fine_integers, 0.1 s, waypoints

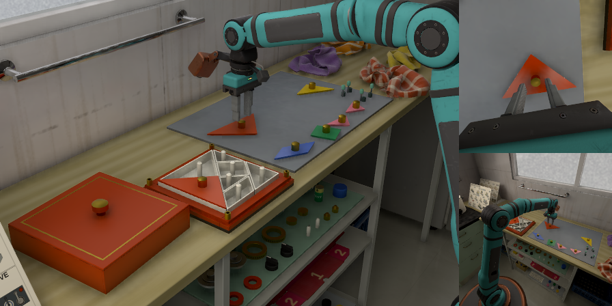R 797 -139 860, 0 0 -100, 9 100 0, 38. Base. Camera -25 1103 1507, 51 -73 -46, -82 -57 1
79697,-13914,85972,1358,31377,78,3823,0,0,0

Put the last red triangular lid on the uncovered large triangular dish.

79704,-13933,85375,1422,31433,75,3823,10,-64,3
